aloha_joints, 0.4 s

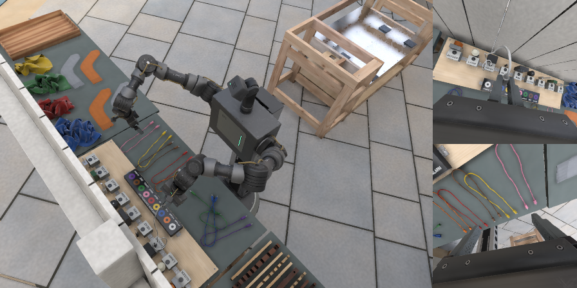R joints 123 42 -138 90 -81 40 -46, 465 -428 245, -34 6 -94, -18 -98 0, 110. L joints 130 18 -117 90 -60 10 -6, 657 144 412, 52 -10 -85, 11 -98 18, 12. Torso joints 775. Base. Camera 923 640 1745, -41 -38 -83, -77 63 9
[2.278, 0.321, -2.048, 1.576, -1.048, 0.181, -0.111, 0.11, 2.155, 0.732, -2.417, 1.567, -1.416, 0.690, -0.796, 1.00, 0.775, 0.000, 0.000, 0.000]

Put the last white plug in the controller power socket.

[2.028, 0.416, -2.144, 1.881, -0.814, -0.467, -0.239, 0.00, 2.155, 0.731, -2.417, 1.567, -1.416, 0.690, -0.795, 1.00, 0.775, 0.000, 0.000, 0.000]
